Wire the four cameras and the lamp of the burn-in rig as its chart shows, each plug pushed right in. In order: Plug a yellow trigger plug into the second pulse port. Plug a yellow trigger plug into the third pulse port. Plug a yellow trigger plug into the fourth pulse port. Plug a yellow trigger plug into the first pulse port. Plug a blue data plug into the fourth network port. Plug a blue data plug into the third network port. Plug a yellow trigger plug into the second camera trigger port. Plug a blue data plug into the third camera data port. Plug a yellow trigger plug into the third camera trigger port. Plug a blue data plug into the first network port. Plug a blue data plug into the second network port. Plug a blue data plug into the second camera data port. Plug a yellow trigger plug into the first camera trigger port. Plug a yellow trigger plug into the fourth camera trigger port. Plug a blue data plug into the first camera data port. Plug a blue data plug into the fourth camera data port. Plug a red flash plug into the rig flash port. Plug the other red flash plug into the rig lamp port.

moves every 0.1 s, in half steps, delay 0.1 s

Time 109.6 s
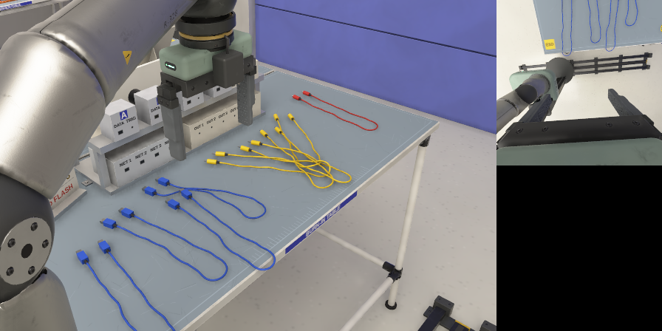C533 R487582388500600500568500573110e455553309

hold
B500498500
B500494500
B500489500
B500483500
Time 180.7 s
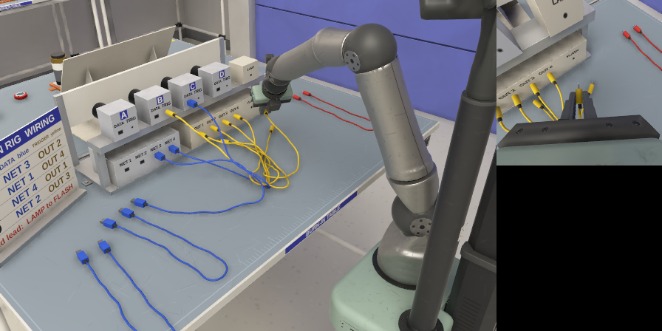C533 R507667580482579559595500530012e557583473

R419460451499464502500
R419460451499464502500
R419460451500466500500
R419462451498466499500
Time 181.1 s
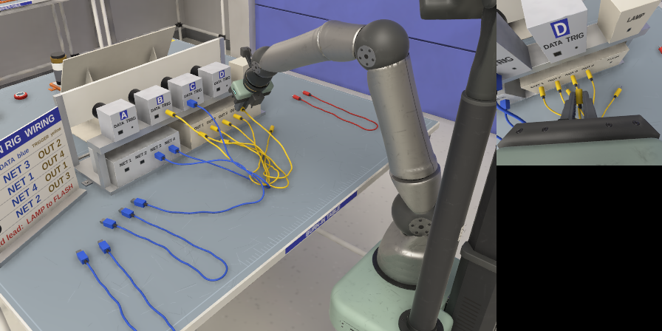C533 R488658569467579552584500554012e562582472

R421464456497468501500
R435474475499476502500
R454484492500486500500
R476494501500494500500
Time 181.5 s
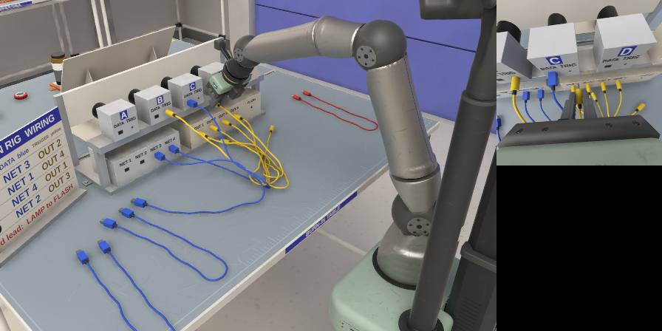C533 R473651560457579543571500571012e560582474

hold
R500500500
hold
R499500502
R494500508498500499500
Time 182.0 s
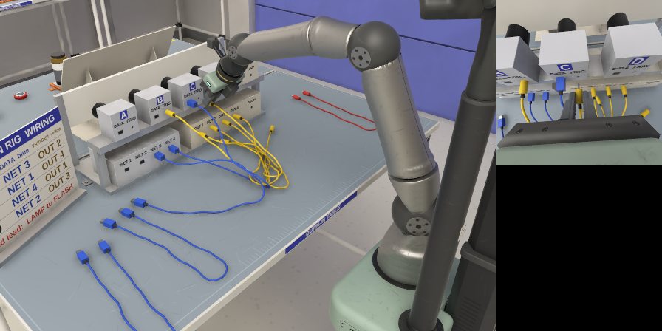C533 R468650560455579541568500574012e559583475

R488500512497500497500
R486502512
R486500512
R486500514
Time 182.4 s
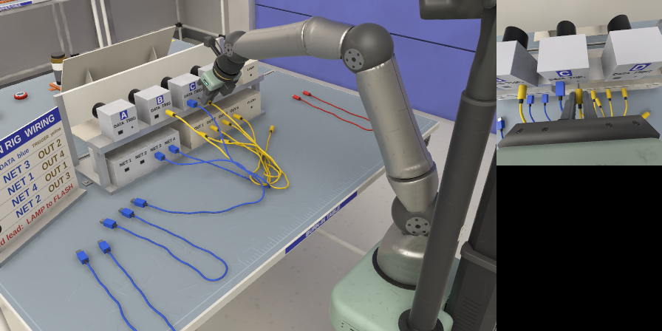C533 R466650562456580540568500574012e556585477

R485500515
R482502516
R482502516
R482502516
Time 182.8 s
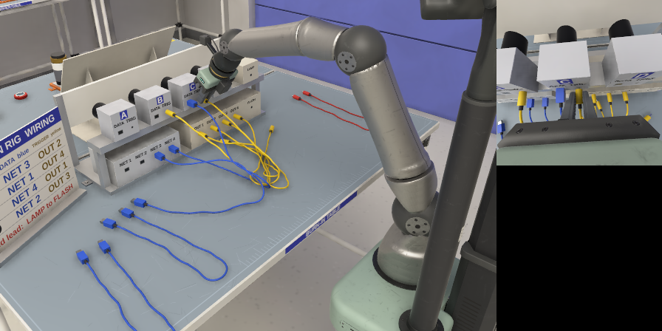C533 R464650564457581539568500574012e552586479

hold
R492502508
R496502505
hold
